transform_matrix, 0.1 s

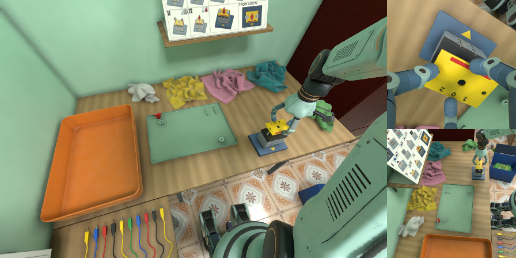R 334 -218 142, 0 0 -100, -8 100 0, 49, tips 0 -26 146, 30 15 147, -34 18 146. Base. Camera 47 197 633, 55 -10 -83, -18 -98 0
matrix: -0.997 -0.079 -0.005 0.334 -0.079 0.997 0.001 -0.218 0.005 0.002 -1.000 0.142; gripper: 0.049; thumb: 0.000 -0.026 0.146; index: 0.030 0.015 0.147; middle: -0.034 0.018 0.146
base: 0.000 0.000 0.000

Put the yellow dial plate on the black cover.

matrix: -0.997 -0.079 -0.004 0.333 -0.079 0.997 -0.001 -0.220 0.004 -0.001 -1.000 0.132; gripper: 0.034; thumb: 0.000 -0.025 0.145; index: 0.024 0.013 0.145; middle: -0.028 0.016 0.145
